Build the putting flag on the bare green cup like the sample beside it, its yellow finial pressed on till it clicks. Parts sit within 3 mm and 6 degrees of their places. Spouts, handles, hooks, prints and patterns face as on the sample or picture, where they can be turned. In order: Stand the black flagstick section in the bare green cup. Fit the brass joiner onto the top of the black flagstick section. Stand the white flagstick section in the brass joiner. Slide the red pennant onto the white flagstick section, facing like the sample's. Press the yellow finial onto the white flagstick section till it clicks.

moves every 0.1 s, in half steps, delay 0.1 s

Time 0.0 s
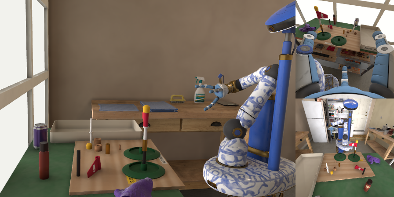C508 R584550659410525463475541588142t500418647i571541647m429541647e658513606

hold
R498500498t500506500i495497500m505497500
R495500495t500512500i490494500m510494500
Ri490494500m510494500
Rt500509499i491495499m509495499
Rt500506500i491495500m509495500
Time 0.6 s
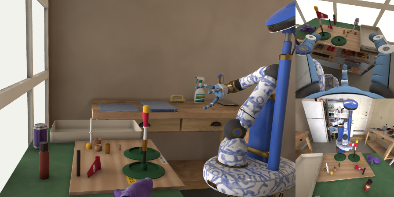C508 R583550659411525463475541588127t500428647i562536647m438536647e658512606

Rt500506500i490495500m510495500
Rt500506500i490494500m510494500
Rt500507500i490494500m510494500
Rt500507500i490494500m510494500 B500499500
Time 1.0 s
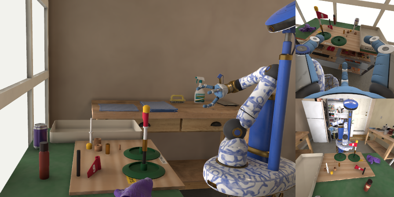C508 R584550659411525463475541588105t500436647i551530647m449530647e658512606

R498500500t500508500i490494500m510494500 B499493498
Rt500508500i490494500m510494500 B498485495
Rt500509500i490494500m510494500 B497477492
Rt500509500i489494500m511494500 B496470490
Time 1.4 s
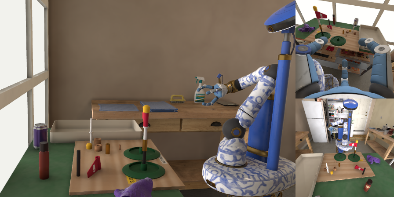C508 R583550661410525463475541588081t500445647i540523647m460523647e656512608

Rt500509500i489494500m511494500 B495465488
Rt500512500i489494500m511494500 B494460487
Rt500512500i495497500m505497500 B494456485
Rt500512500i495497500m505497500 B493454484
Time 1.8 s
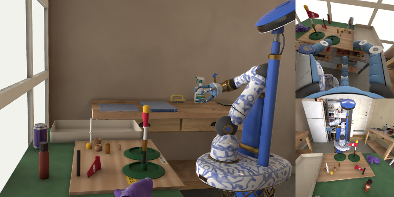C508 R578550677409525467478541589055t500457647i527516647m473516647e650512621

Rt500512500 B493454484
Rt500503499i495497498m505497498 B494454485
Rt500509497i485491494m515491494 B494456486
Rt500504500i499500500m501500500 B494460487
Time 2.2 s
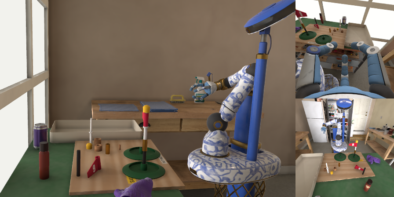C508 R574550697408525471483541590038t500471647i523513647m477513647e643512638

Rt500507499i495497498m505497498 B495466489
Rt500497502i507504503m493504503 B496472491
Rt500499501 B497479493
Rt500499501 B499487495
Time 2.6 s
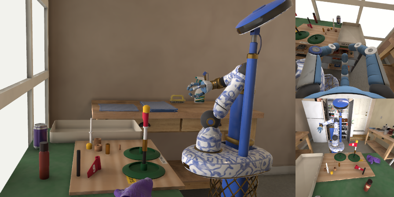C508 R571550713407525474486541590026t500476646i517510645m483510645e638512652

B500494498
hold
hold
hold
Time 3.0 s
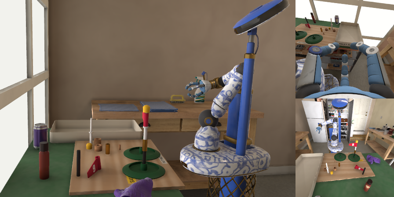C508 R570550717406525475486541590034t500475647i522513647m478513647e637512655

hold
hold
Re464478504
Re428460509
Re414458515
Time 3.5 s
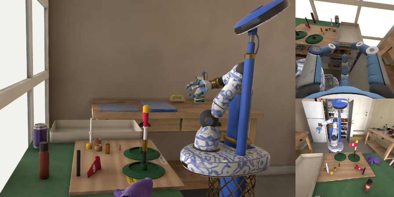C508 R570550717406525475486541590034t500475647i522513647m478513647e629508656

Re414464519
Re416470523
Re426478523
R500498500e438486521
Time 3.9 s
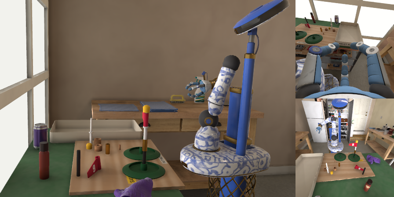C508 R570550717406525475487541590034t500475647i522513647m478513647e615503659

R498498498e448492518
R480502482502500500500e424490509
R462508464e392490503
R458510462504498500500e410496495
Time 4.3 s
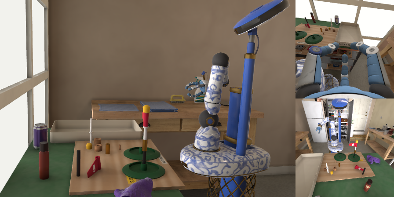C508 R569550716406525475486540590034t500475647i522513647m478513647e600500662

R466506468508496500500e446500484
R474504472508494500500e466500480
R472504472506494500500e472500480
R472504474506496502500e474502478
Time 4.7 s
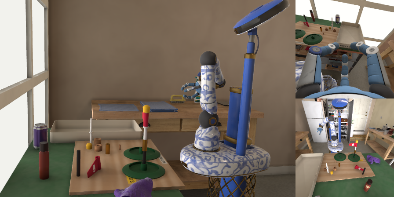C508 R560552707407526474484536592034t500475647i522513647m478513647e583499658

R470504472508496502500e472502472
R450510452520490500500e452506454
R427514431534482500500e431514427
R413516419544476502500e427526411
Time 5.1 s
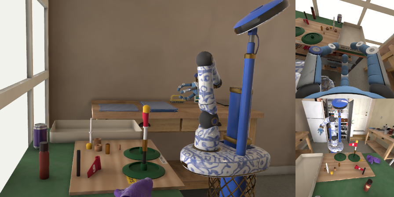C508 R551554698408529472479524595034t500475647i522513647m478513647e573501648

R413516417548472504500e435534403
R415516417550468506500e447540398
R413516417548468506500e463546398
R413518417546466506500e493544396
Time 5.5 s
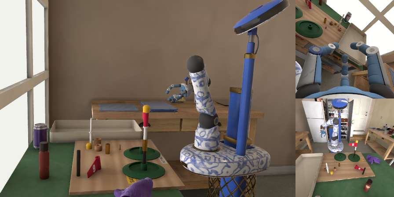C508 R534557683413536466462494592034t500475647i522513647m478513647e563507632

R413518417546464508500e519540402
R417516419544464512500e541530418
R415516419544464512500e539530430
R415516417542464512500e524532440
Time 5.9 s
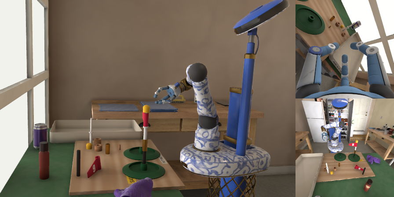C508 R516561664421544458441462571034t500475647i522513647m478513647e565516611

R415516415542462514500e516532450
R419518413540460516500e532514470
R421518409538460518500e532508478
R427516407536460518500e512516478
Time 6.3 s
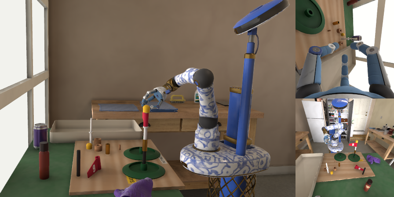C508 R496566642430551450430436531034t500475647i522513647m478513647e573522599

R427516405534458518500e496524476
R429516403532458520500e490526478
R433516401530458522500e484526480
R435518399530456524500e480526480
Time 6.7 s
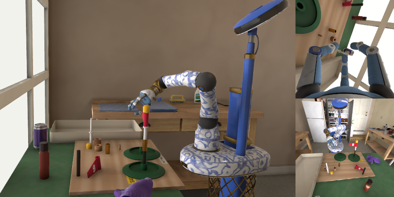C508 R481569621440555443437423492034t500475647i522513647m478513647e571527594

R435518399528456524500e474530482
R435518399526456526500e468534484
R435518397524454526500e462536488
R435518397522454528500e458536490
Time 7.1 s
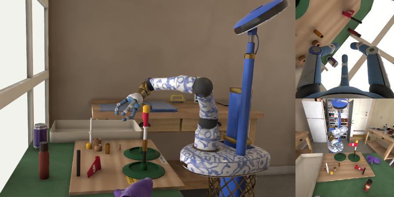C508 R470573601448558437457419461034t500475647i522513647m478513647e566533591

R435518397520454530500e454540492
R435518397518456530500e450542496
R435518397516456530500e444544502
R435518399514460528500e444546506
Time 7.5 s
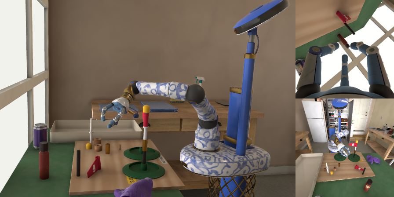C508 R455577576460559429496422437034t500475647i522513647m478513647e554544590

R437520399510466526500e442548510
R439522399506474520500e446546514
R443524408502482514500e448544518
R457526428498490510500
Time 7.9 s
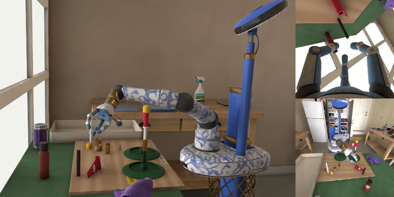C508 R444581556468559426522428434034t500475647i522513647m478513647e544552591

R468526448
R482514472
hold
hold
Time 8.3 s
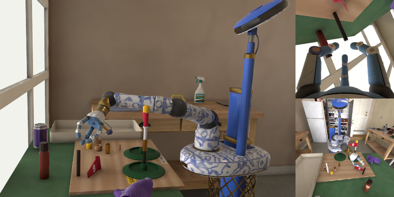C508 R437587544469557424528429435034t500475647i522513647m478513647e538558594

hold
R498498500500500500500
hold
R498506496
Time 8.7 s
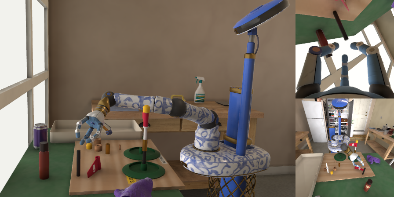C508 R437586544469557424528429435034t500475647i522513647m478513647e538558594

R494524484
R490538472
R486544464500500498500
R486540464t500505500i496497500m504497500
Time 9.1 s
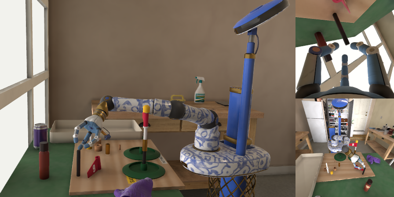C508 R436592540469557424528429435034t500475647i522513647m478513647e536561594

R500498498500500500500
Rt500505500i495497500m505497500
Rt500505500i495497500m505497500
Rt500505500i495498500m505498500
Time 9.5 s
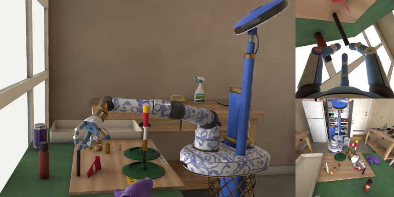C508 R436591540469557424528429435023t500480647i517510647m483510647e536561594

Rt500505500i495497500m505497500
Rt500505500i495497500m505497500
Rt500505500i495497500m505497500
Rt500505500i495497500m505497500
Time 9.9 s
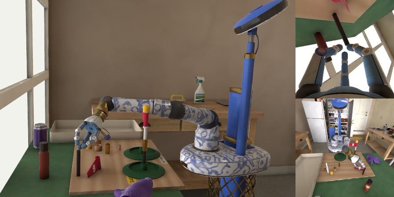C508 R436591540469557424528429435010t500487647i512506647m488506647e536561594

Rt500505500i495497500m505497500
Rt500505500i495497500m505497500
Rt500505500i495497499m505497499
Rt500502500i498499499m502499499e500474510
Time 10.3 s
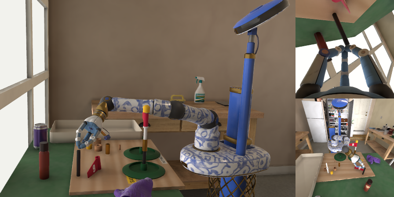C508 R436591540469557424528429435000t500492647i507504648m493504648e536561594

R500500500t500505497i493496496m507496496e498454520
R500500502t500505497e498452526
Re496456528
Rt500504498e494458532
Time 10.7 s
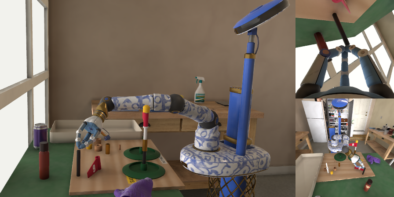C508 R436592540469557424528429436000t500493647i506504647m494504647e536554597

R502500502e490460534
Re490464536
R500500500e488472536
R500500500e486476536
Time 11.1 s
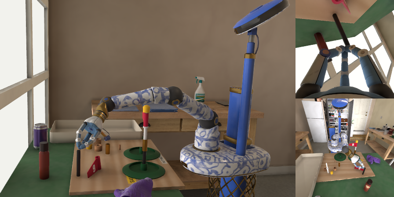C508 R436591540468557424528429435000t500493647i506504647m494504647e533544607

R502500500e484478538
Re486482534
hold
hold
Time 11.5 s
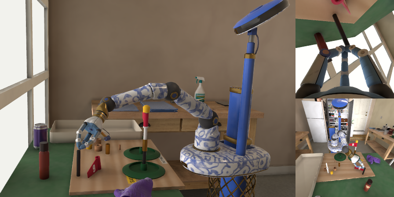C508 R436591540468557424528429435000t500493647i506504647m494504647e531540613

hold
Rt500502499i496498498m504498498
Rt500494500i504502499m496502499
Rt500486500i512507500m488507500
Rt500487499i515509499m485509499
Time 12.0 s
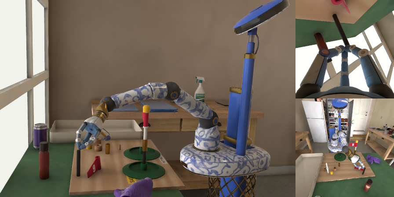C508 R436591540468557424528429435007t500487647i509505646m491505646e531540613

Rt500487500i513508500m487508500
hold
hold
hold
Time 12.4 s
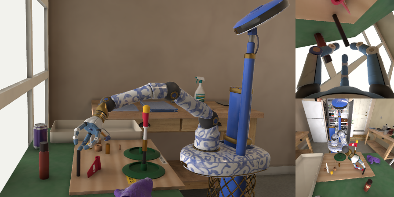C508 R436591540468557424528429435035t500474647i522513646m478513646e531540613

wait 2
R496514486500498498500
R490528472t500503500i498499500m502499500
R488530470500500498500t500505500i496498500m504498500
R490522476t500505500
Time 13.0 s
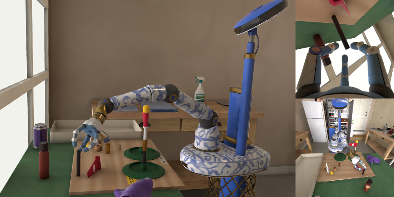C508 R434595536470557424528429435034t500476647i522513646m478513646e528547611

R494512486498500500500t500505500i496498500m504498500
Rt500505500i496498500m504498500
R500500500t500505500i496498500m504498500
R502500500t500505500i496497500m504497500
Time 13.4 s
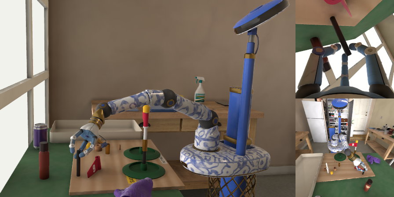C508 R433598533470557424527428436022t500482647i517510646m483510646e527550611

Rt500505500i496497500m504497500
Rt500500499i500499500m504497500
R500492502t500499499m504498500
R500486502m504498500
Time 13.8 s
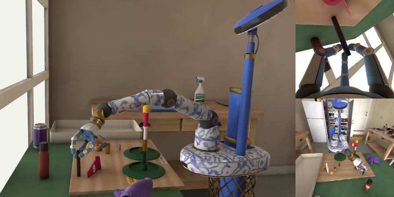C508 R434598533470557423527428436017t500484647i516510647m487507647e527549611

R500488500m504498500
Rm504497500
Rm505497500
Rm505497500
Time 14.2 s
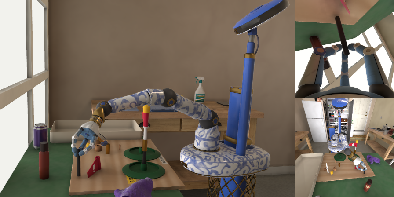C508 R434596533470557423527428436015t500483646i516509647m491505647e527549611

Ri498499499m502499499
Rt500504498i493496497m504498496
Rt500508497i489494495m508496494
hold
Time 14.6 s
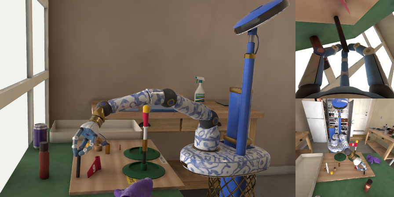C508 R433596533470557423527428436008t500484646i514508646m496502645e527549611

Rm506497497
Rt500503499i496498498m503498498
Rt500503499i495497498m505497498
Rt500501502i500500502m498501503
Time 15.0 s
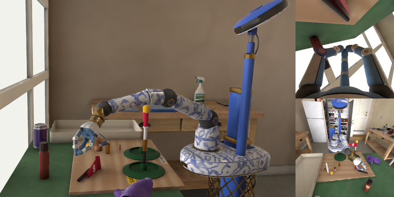C508 R433596533470557423527428436001t500488645i510506644m498501643e527549611

hold
Rt500503501i498499501
Rt500505500i496498500
R504498508500502498500t500498499i502501500m491505500
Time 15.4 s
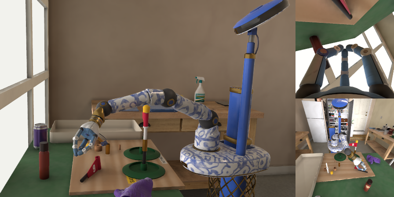C508 R433596533470557423527428436003t500488647i511506647m496502646e527549611

R514494530502506492500t500491499i507504500m487507500
R524486552504512482500t500487499i512507500m483509500
R529482562508522466500t500484500i514508500m484509501
R529484564512530456500
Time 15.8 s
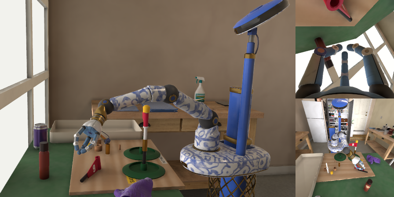C508 R436595539470560426520428434018t500482646i515508647m486508646e530542612

R529484562514536452500m494504500
R527484562514540452500
R528486560516542454500
R528486560518542458500
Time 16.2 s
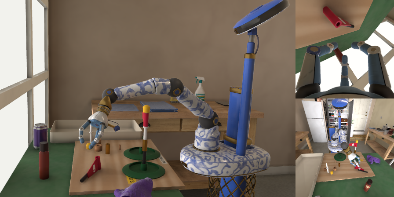C508 R443592553476575438479434428041t500471646i525514647m476514647e536535613

R528486560518544460500
R528484560520548462500
R528484560520550464500e506502488
R528486558522550466500e504506488
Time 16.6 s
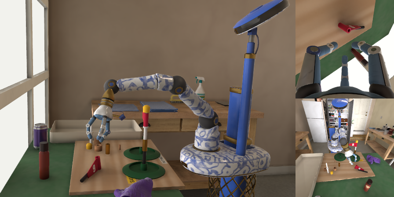C508 R448589566482588456439455435042t500471646i525514647m475514646e539532612

R528488558522550470500
R528486560524552472500
R528486560526552474500
R528486560526552478500
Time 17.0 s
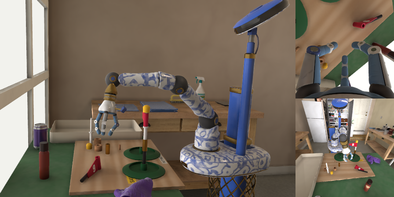C508 R455587580490596475411481459042t500471646i525514647m475514646e540532610

R529486562526552482500
R531486564524546486500
R528488560516530490500
R522490546508514494500
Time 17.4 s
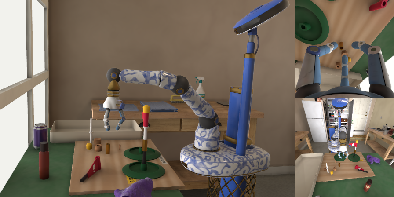C508 R461584594498600495400498492042t500471646i525514647m475514646e542531609

R512494526
Re502504494
R500500500502500500500
hold
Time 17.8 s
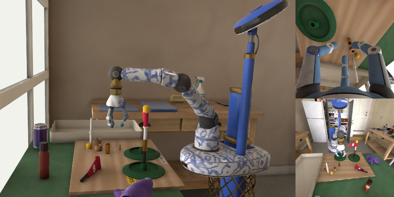C508 R464583600500600498400500498042t500471646i525514647m475514646e544530609

hold
R498498500
R498486500e498488500
R500470500e500468500
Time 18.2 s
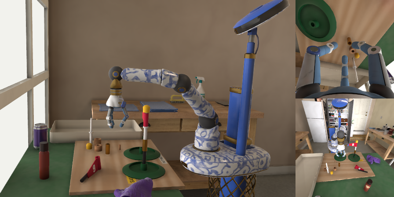C508 R464583600500600499400500498042t500471646i525514647m475514646e544530609

R502458502e500456500
R500460502e500458500
R500468500e500466500
R500484500e500482500
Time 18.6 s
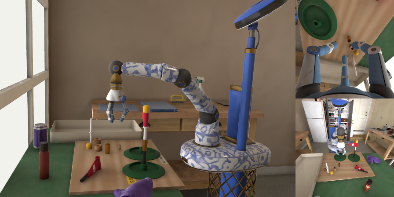C508 R464574600500600499400500498042t500471646i525514647m475514646e544520609

hold
hold
hold
hold
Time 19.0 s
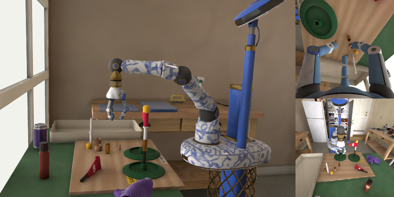C508 R464573600500600499400500498042t500471646i525514647m475514646e544520609

B500501500
B502506499
B504512497
B506519495
B507526494
